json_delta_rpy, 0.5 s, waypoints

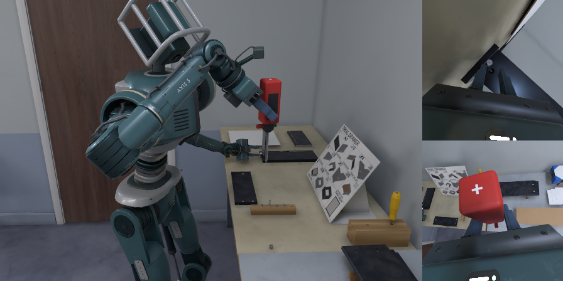R 429 -190 554, 58 42 -70, 58 -81 0, 42. L 179 739 43, 59 76 -29, -18 47 86, 28. Base. Camera 617 -1070 829, -33 87 -36, 93 36 -1

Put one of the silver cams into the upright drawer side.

{"right": {"position": {"x": -0.4, "y": -0.2, "z": 0.5}, "rotation": {"roll": 0.1, "pitch": -0.1, "yaw": 0.0}, "grip": 0.29}, "left": {"position": {"x": -14.2, "y": -7.0, "z": 7.0}, "rotation": {"roll": 0.0, "pitch": -0.1, "yaw": 0.0}}}
